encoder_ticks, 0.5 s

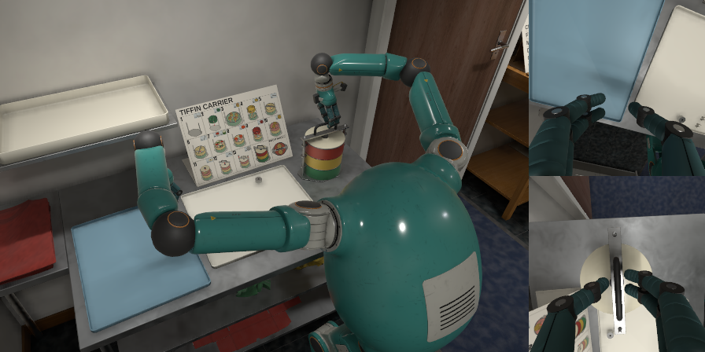R joints 129 57 -88 87 -72 101 61, 524 -175 1027, -5 -20 -98, -100 8 3, 20, tips 0 -19 146, 12 18 146, -12 18 147. L joints 90 112 -61 100 -71 93 -66, 412 497 1006, 0 0 -100, 17 -98 0, 31, tips 0 25 145, 12 -24 146, -12 -24 147. Torso joints 414. Base. Camera -462 655 1844, 66 -37 -65, -50 -87 -1
3512,2700,1045,3043,1224,3201,2738,20,0,-19,146,12,18,146,-12,18,147,3067,3317,1357,3184,1236,3108,1296,31,0,25,145,12,-24,146,-12,-24,147,414,0,0,2048

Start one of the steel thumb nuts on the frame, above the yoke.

3553,2688,1048,3032,1259,3221,2705,22,0,-20,146,12,19,146,-12,20,147,3069,3319,1358,3183,1237,3111,1296,31,0,24,145,12,-23,146,-12,-24,147,413,0,0,2048
